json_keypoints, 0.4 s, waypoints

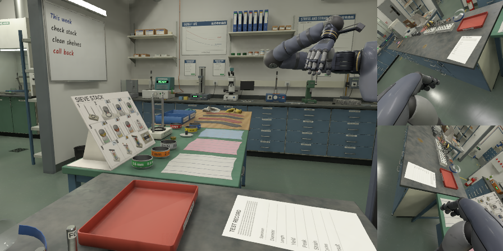R 410 -190 1182, 0 0 -100, 100 0 0, 96, tips 15 -12 123, 21 106 124, 4 106 125, -13 107 122, -28 104 102. L 441 179 1183, 0 0 -100, -100 0 0, 96, tips 15 12 123, 21 -106 124, 4 -106 125, -13 -107 122, -28 -104 102. Base. Camera 1505 204 1150, -67 -72 -18, -73 68 1
{"right": {"points": [409.8, -190.3, 1302.3, 351.7, -190.4, 1182.4, 467.7, -190.4, 1182.2], "thumb": [14.9, -12.1, 123.1], "index": [21.1, 105.6, 124.2], "middle": [3.9, 106.3, 125.3], "ring": [-12.5, 106.7, 121.6], "little": [-28.1, 104.4, 102.2]}, "left": {"points": [441.1, 179.4, 1302.8, 383.0, 179.2, 1182.8, 499.0, 179.2, 1182.7], "thumb": [15.1, 12.0, 123.1], "index": [21.1, -105.7, 124.2], "middle": [4.0, -106.2, 125.3], "ring": [-12.5, -106.9, 121.5], "little": [-28.1, -104.4, 102.2]}, "base": [0.0, 0.0, 0.000]}

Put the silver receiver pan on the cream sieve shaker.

{"right": {"points": [409.3, -191.2, 1302.4, 351.2, -191.2, 1182.4, 467.2, -191.2, 1182.3]}, "left": {"points": [441.2, 177.9, 1302.7, 383.2, 177.8, 1182.7, 499.2, 177.9, 1182.7]}, "base": [38.3, -4.8, -0.258]}
